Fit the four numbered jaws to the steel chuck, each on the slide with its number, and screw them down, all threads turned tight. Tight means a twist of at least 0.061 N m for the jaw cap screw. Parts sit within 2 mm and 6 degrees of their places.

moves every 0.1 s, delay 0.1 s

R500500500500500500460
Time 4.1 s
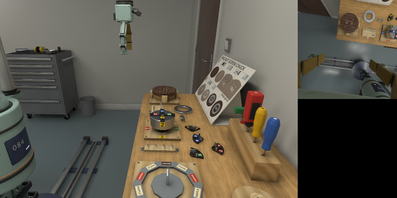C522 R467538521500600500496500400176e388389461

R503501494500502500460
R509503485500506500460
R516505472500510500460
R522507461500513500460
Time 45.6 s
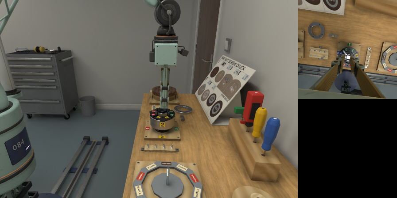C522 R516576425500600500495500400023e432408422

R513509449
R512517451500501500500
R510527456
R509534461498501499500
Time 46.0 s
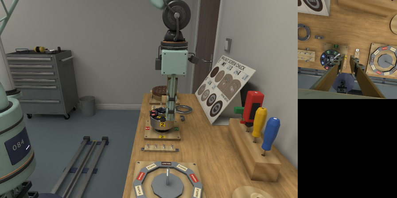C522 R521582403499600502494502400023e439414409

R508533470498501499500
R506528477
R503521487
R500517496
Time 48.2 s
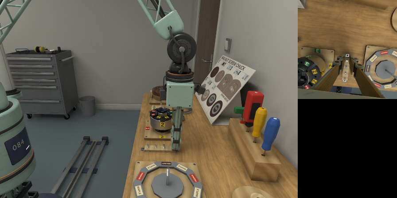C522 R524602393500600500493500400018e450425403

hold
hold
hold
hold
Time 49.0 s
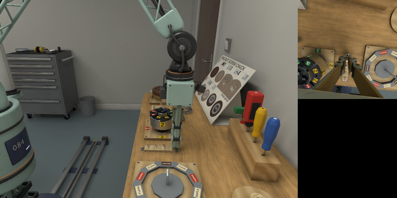C522 R524597393500600500493500400006e448423403

R497475506500511500500
R495475513500522501500
R491475519500532501500
R491477522500536500500
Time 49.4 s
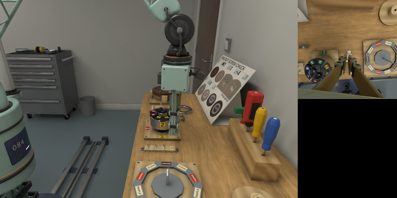C522 R521586398501600500462500408006e441416407

R490477523501536500500
R489479523501537501500
R489481524501537501500
R490485523501534501500
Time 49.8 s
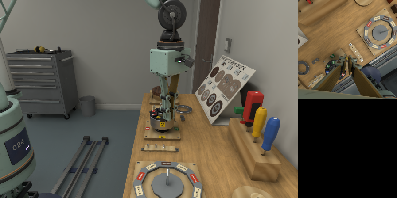C522 R517578407501600499423500437006e435410412

R491491520501528501500
R495503512501517501500
R498511504
R500510500
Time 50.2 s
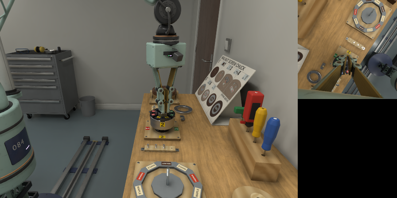C522 R514577414500600499406500467006e432408417

R500503500501500500500
hold
hold
hold
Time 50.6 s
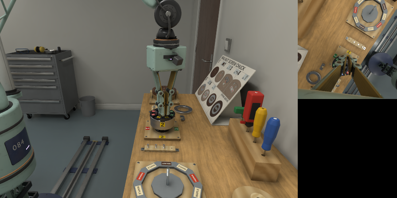C522 R514578414500600500406500467006e432408416

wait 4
R500501500
R500503500
R500506500
R500506500
R500506500
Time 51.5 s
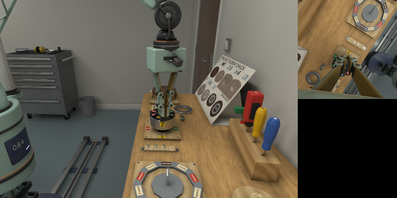C522 R514580414500600500406500467006e434409416

R500505500
R500505500
R500504500
R500505500
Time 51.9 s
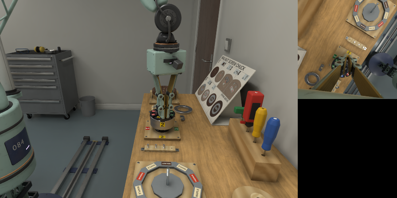C522 R514582414500600500406500467006e435410416

R500503500
hold
hold
R501501500500500500510
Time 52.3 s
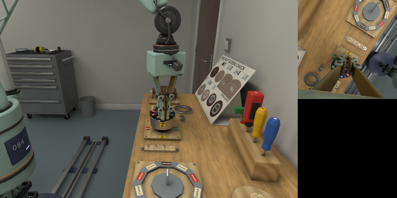C522 R514583414500600500406500467006e435410416

hold
hold
hold
hold
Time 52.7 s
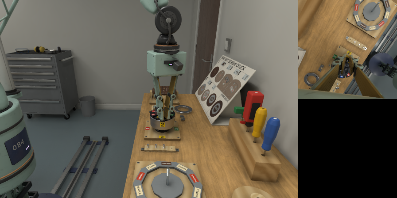C522 R514583414500600500406500467016e435411416

hold
R499492500
R499484498500498500506
R500483490500489500500
R502490481500478500500
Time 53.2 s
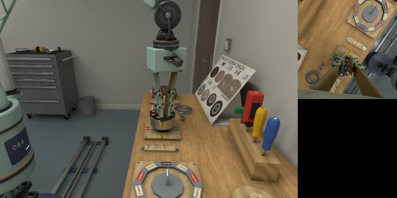C522 R514578414500600500407500463017e433409416

R503499475500470500500
R503507474500467500500
R503517477499466500500
R502523481499465500500
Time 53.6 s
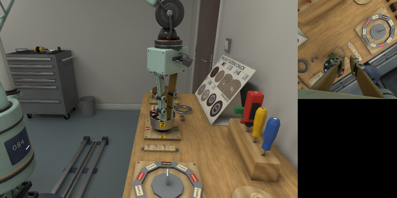C522 R516580402500600501437501422023e434410409

R501525483499464500500
R501526483499466500500
R501524486499471499500
R501521490499477499500
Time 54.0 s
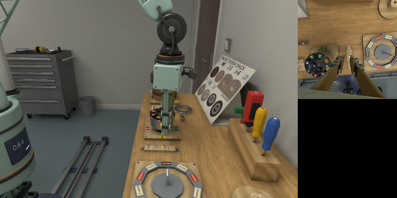C522 R516590396499600501478500403023e439415405

R500517494499486499500
R500514498
R500508500500499500500
R501502500500500500500
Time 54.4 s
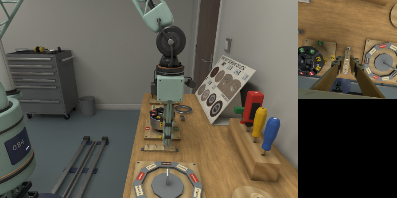C522 R516597394500600500495500400023e444419403

hold
hold
hold
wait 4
R500503500500500500495
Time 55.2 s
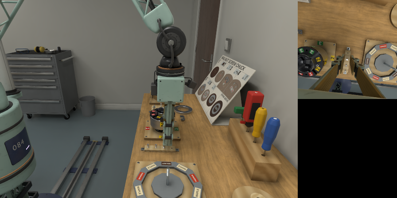C522 R516597394500600500495500400023e444419403

R499506500
R499508500
R500508500
R501507500
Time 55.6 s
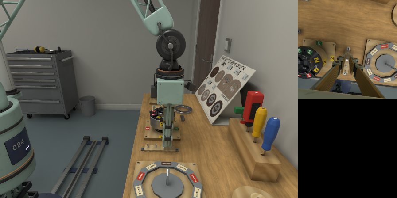C522 R516600394500600500495500400018e446421403

R500505500
R500502500
hold
hold
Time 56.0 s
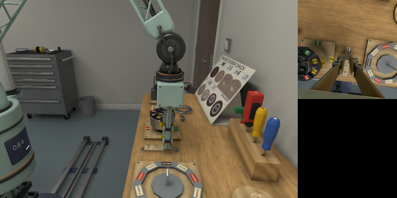C522 R516601394500600500495500400018e447422403

R500500500500500500482
R500500500
hold
hold
hold
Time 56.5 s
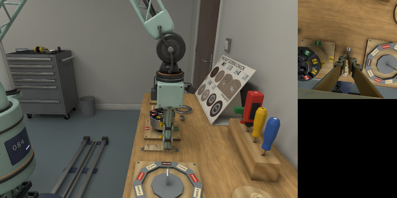C522 R516601394500600500495500400007e447422403

hold
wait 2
R500490500
R500480501
R501473504
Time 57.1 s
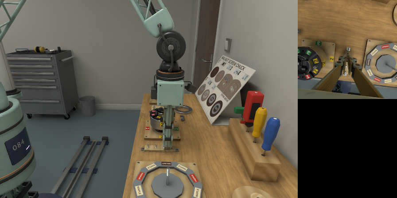C522 R516597394500600500495500400006e444419403

R503473510
R507469521
R510465532
R512464538500501501500
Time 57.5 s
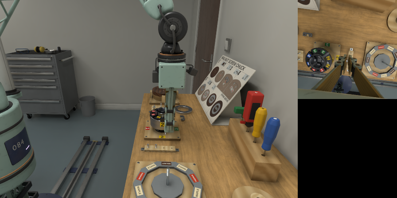C522 R519584402501600500495500400006e438413409

R512464539
R513473540
R513484541501500500500
R512500535
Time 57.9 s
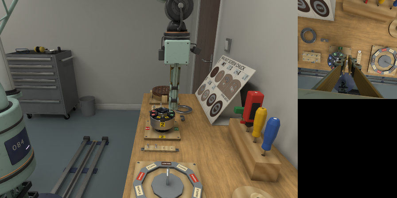C522 R525571420500600499494499400006e435410419

R508511526
R505517514
R502517506
R500510501
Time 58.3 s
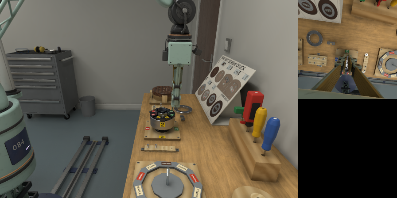C522 R527577427500600499494499400006e439414423

hold
hold
R500500500
hold
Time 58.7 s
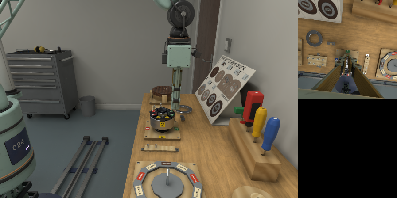C522 R527578427500600500494500400006e439414423

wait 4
R501502500
R501504500
R500506500
R500506500
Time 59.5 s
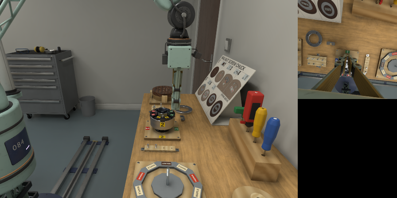C522 R527579427500600500494500400006e440415423

R500506500
R500505500
R500505500
R500504500
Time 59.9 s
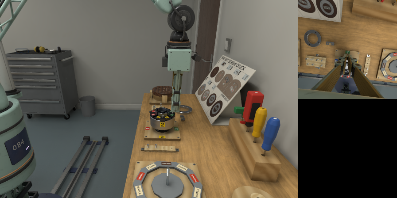C522 R527581427500600500494500400006e441416423

R500504500
R500503500
hold
hold
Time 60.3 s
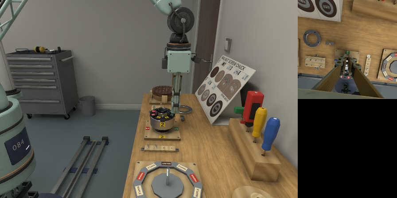C522 R527583427500600500494500400006e442416423

R500501500500500500510
R500501500500500500509
hold
hold
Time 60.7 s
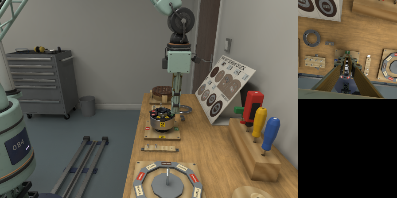C522 R527583427500600500494500400016e442417423

hold
hold
R500490500
R499481498500500500507
R495481491
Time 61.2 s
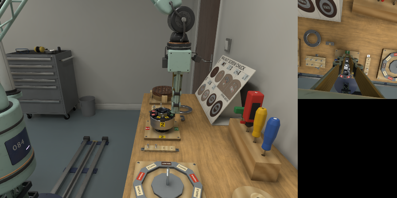C522 R527579427500600500494500400016e440415423

R491489482
R483496469
R477500460
R477509457500499500500
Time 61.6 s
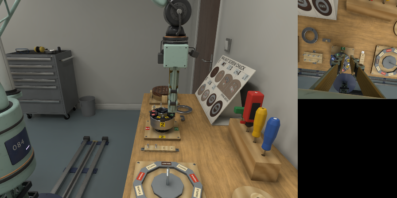C522 R520576415500600500494500400023e435410416

R478518459
R480528464
R483533469
R487532476
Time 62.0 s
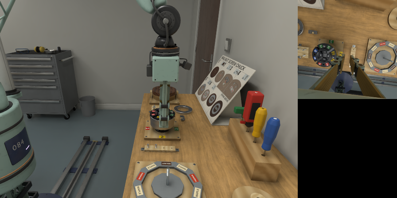C522 R511587399501600501495501400023e436412406

R491525483
R494519491
R498515497
R500508500
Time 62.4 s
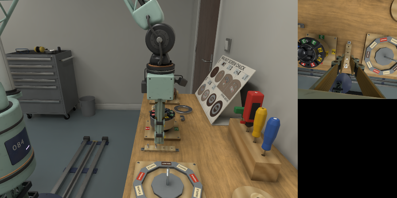C522 R509596394500600501495501400023e439415403

R500502501
hold
hold
hold
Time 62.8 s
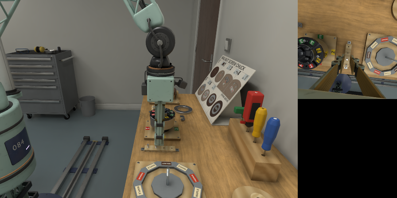C522 R509597394500600500495500400023e441416403

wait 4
R500503500500500500495
R500507500
R500509500
R500508500
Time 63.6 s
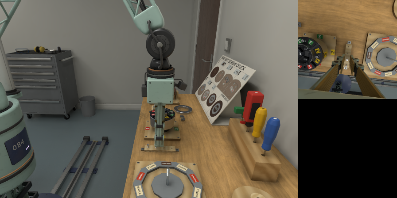C522 R509600394500600500495500400018e442418403

R500505500
R500504500
hold
R500501500
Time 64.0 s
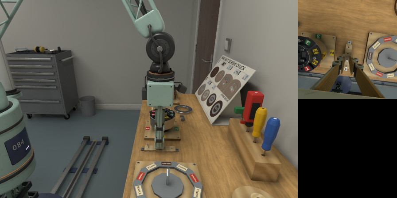C522 R509601394500600500495500400018e443419403

R500500500500500500482
hold
hold
hold
hold
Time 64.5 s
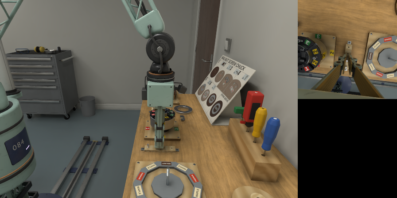C522 R509601394500600500495500400007e444419403

hold
hold
hold
R500491500
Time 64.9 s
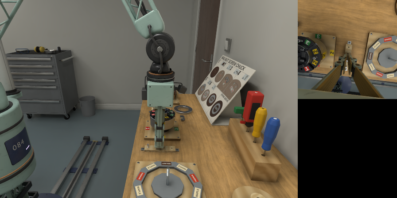C522 R509601394500600500495500400006e444419403

R500481500500499500500
R500474503500496500500
R501474507500491500500
R502471517500481501500
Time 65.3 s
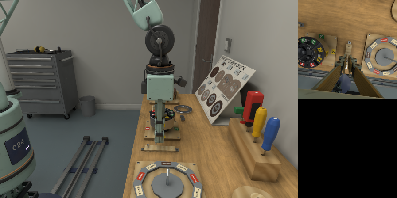C522 R509595394501600500498500400006e439415404

R503467525500471501500
R504466531500465501500
R504466533500463501500
R504472536501463501500
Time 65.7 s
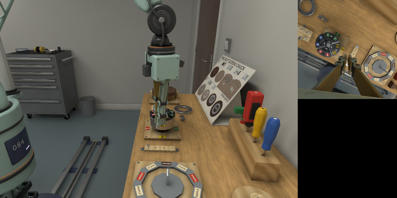C522 R510581404501600499536499407006e432408411

R504480539501463501500
R506490544501463500500
R505496547501463500500
R506500548501463500500
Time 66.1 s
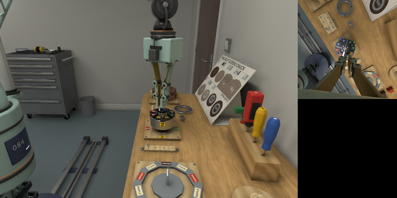C522 R512571424500600499585499447006e427405423

R505501545502465500500
R503507532502473500500
R502513516502482500500
R501516505502491500500
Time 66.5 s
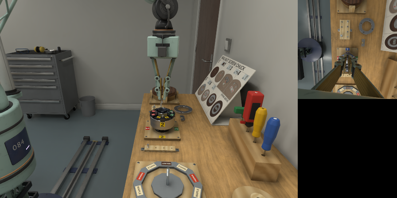C522 R514573440500600498600500491006e430407431

R500515500
R500509499
hold
hold
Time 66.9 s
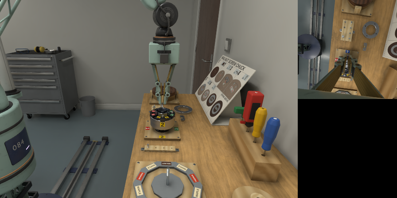C522 R514578441500600500600500496006e432409431

R500500500
hold
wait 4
R500502500
R500504500
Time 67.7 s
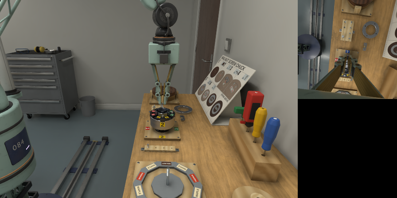C522 R514578441500600500600500495006e432409431

R500506500
R500506500
R500506500
R500506500
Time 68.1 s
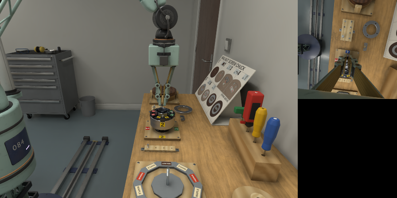C522 R514580441500600500600500495006e434410431

R500505500
R500504500
R500503500
R501503500
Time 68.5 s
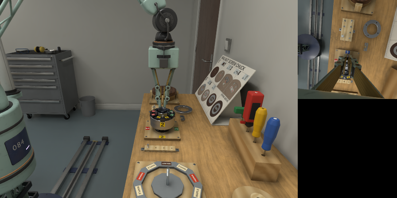C522 R514582441500600500600500495006e435411431

hold
hold
R500501500500500500510
hold
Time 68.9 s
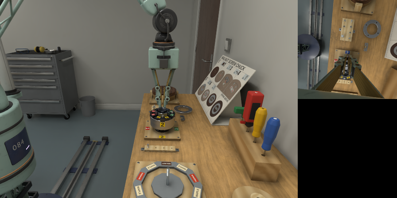C522 R514583441500600500600500495006e435411431

hold
hold
R500502499500500500497
hold
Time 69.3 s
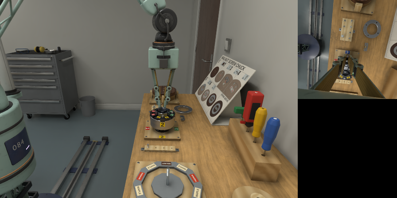C522 R514583441500600500600500495016e435411431

hold
hold
hold
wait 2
R500490500500500500503
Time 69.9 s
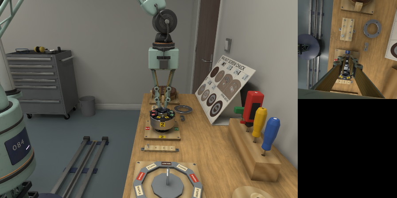C522 R514583441500600500600500495014e435411431

R500482498500499500509
R495481489500496500500
R491487477500493501500
R487493465500490501500
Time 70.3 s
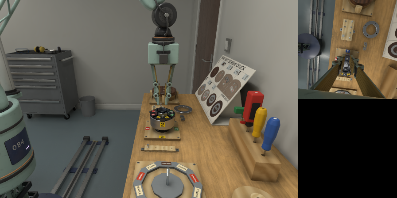C522 R513577438500600500600500499023e430407428

R483498457500488500500
R482502454500487500500
R482503454499487501500
R483511457499486501500
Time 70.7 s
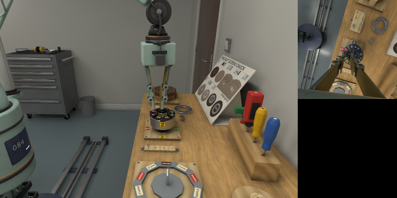C522 R507576422501600501599499515023e427404420

R484521460499486501500
R486529464498487500500
R489534471498488500500
R491531479498490501500
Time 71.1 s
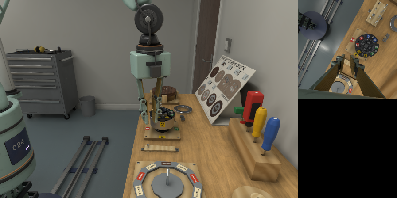C522 R500584404501600501594499535023e428405410

R494525485499493501500
R497518492499496500500
R499515497
R499508500
